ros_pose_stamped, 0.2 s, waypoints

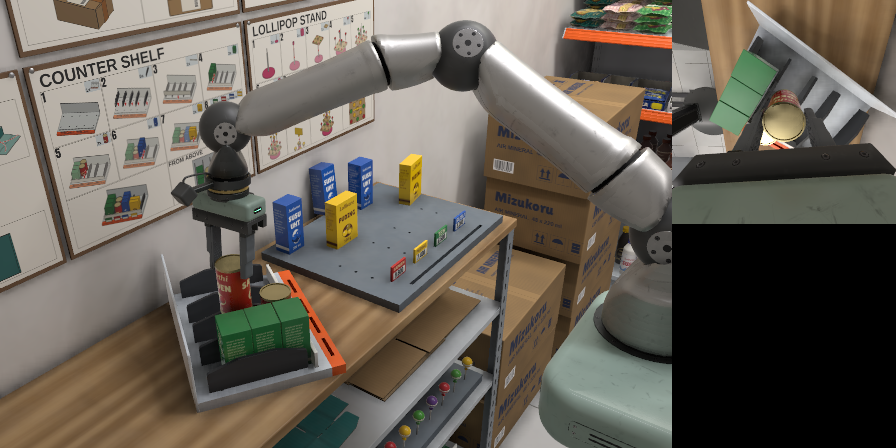R 607 305 173, -1 10 -99, 99 11 1, 52. Base. Camera -77 885 688, 56 -69 -45, -79 -61 -3
pose: {position: {x: 0.6068, y: 0.3055, z: 0.1728}, orientation: {x: -0.666, y: -0.744, z: -0.036, w: 0.037}}
gripper: {position: 0.0523}
base: {forward: 0.0000, left: 0.0000, turn_left: 0.000}

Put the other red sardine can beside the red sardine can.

pose: {position: {x: 0.6068, y: 0.3055, z: 0.1718}, orientation: {x: -0.667, y: -0.744, z: -0.037, w: 0.036}}
gripper: {position: 0.0440}
base: {forward: 0.0001, left: 0.0000, turn_left: 0.000}
